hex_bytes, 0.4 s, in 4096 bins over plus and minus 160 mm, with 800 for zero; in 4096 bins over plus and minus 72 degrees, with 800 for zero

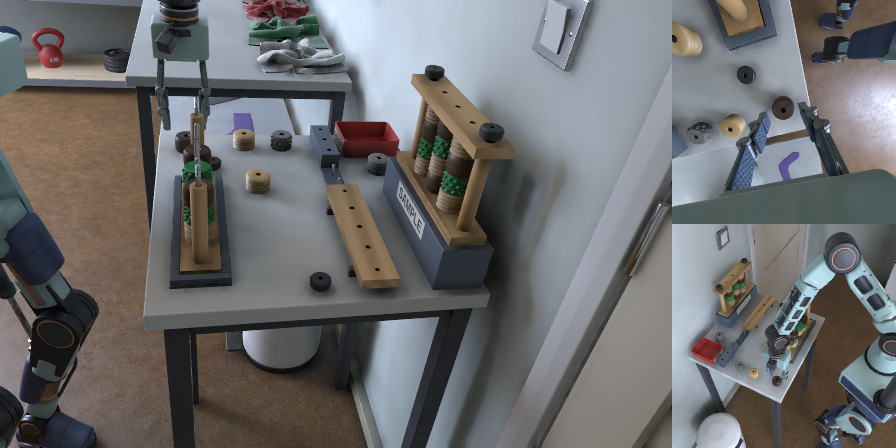R -237 473 995, 0 100 0, -98 0 -21, 52. Camera 541, 6 57 82, 99 -11 0

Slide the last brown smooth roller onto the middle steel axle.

7F97EE95F8008008009EB
